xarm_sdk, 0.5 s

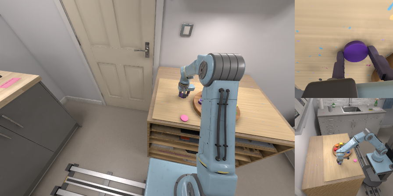R 609 58 24, 0 0 -100, 25 -97 0, 45. Base. Camera 19 199 583, 67 12 -73, 18 -98 0
arm.set_servo_cartesian([609.3, 57.8, 24.3, 179.9, 0.0, 14.2])
arm.set_gripper_position(535)
base.move(0.0, 0.0, 0.0)

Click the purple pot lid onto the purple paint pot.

arm.set_servo_cartesian([601.4, 47.3, 53.0, 179.9, 0.1, 19.0])
arm.set_gripper_position(424)
base.move(0.0, -0.1, 0.0)
